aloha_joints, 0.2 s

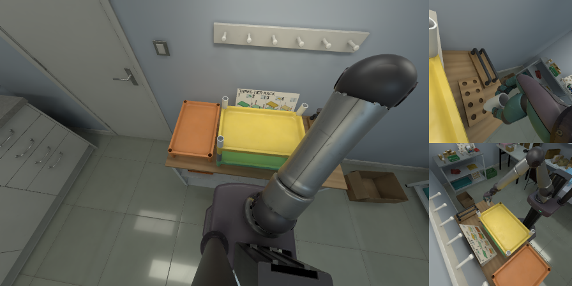R joints 24 39 -20 104 19 4 0, 472 -357 305, 0 0 -100, 58 -81 0, 25, tips 15 25 124, 24 64 125, 6 65 125, -10 42 56, -22 42 51. Torso joints 870. Base. Camera 7 161 958, 48 7 -88, 14 -99 0
[0.417, 0.673, -0.347, 1.818, 0.333, 0.063, 0.003, 0.26, 0.015, 0.025, 0.124, 0.024, 0.064, 0.125, 0.006, 0.065, 0.125, -0.010, 0.042, 0.056, -0.022, 0.042, 0.051, 0.870, 0.000, 0.000, 0.000]

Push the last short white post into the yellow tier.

[-0.030, 0.643, -0.807, 1.908, 0.258, 0.230, 0.447, 0.11, 0.016, 0.042, 0.120, 0.023, 0.056, 0.123, 0.006, 0.057, 0.122, -0.010, 0.042, 0.056, -0.021, 0.042, 0.051, 0.870, 0.000, 0.000, 0.000]
